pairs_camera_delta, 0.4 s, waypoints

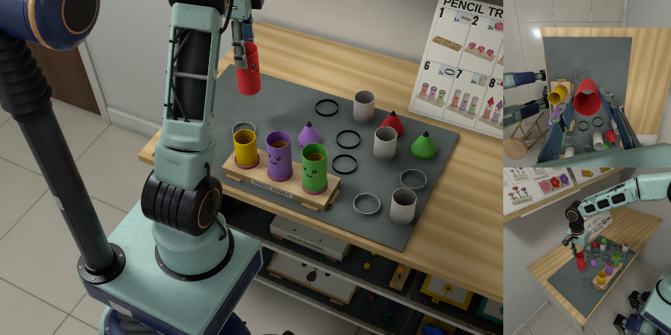R -15 -266 1495, 8 66 75, 24 -74 63, 54. Base. Camera 1189, -8 -66 -74

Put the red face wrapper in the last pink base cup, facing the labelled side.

position x=-3 y=+30 z=-26 rotation rx=+1.8 ry=+18.7 rz=+20.6 grip=-2 | base forward=+0 left=+0 turn_left=+0.0
